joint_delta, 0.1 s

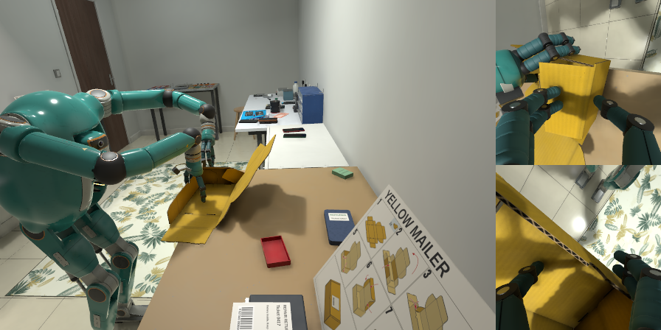R joints 84 26 -60 74 79 -89 -68, 507 11 829, -10 13 -99, -62 77 17, 104, tips 0 -61 146, 12 60 147, -12 60 147. L joints 84 62 -69 89 111 -57 -55, 547 117 897, 6 -57 -82, 4 82 -57, 47, tips 0 31 146, 12 -34 147, -12 -31 147. Torso joints 449. Base. Camera 834 -971 1357, -10 91 -39, 99 8 -7

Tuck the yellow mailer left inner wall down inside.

R516538518543544491516501t500498500i500500500m500499500 L511504485505505509501501t500500500i500499501m500499500 B500500500
